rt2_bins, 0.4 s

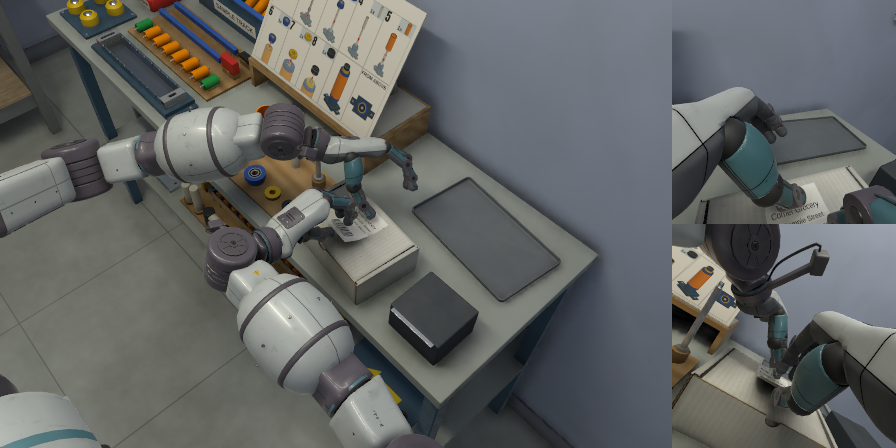R 711 3 965, 62 -6 -78, 78 -5 62, 20, tips 21 38 153, 30 78 155, 5 79 154. L 847 -14 955, 8 -64 -76, -97 13 -21, 81, tips 23 -5 153, 30 -106 155, 6 -106 155. Base. Camera 236 -541 1895, 41 46 -79, 75 -67 0

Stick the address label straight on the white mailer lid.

0 91 131 126 123 88 125 212 128 128 128 128 128 128 128 128 128 125 129 130 128 128 128 123 128 125 128 128 128 128 128 128 128 128 128 128
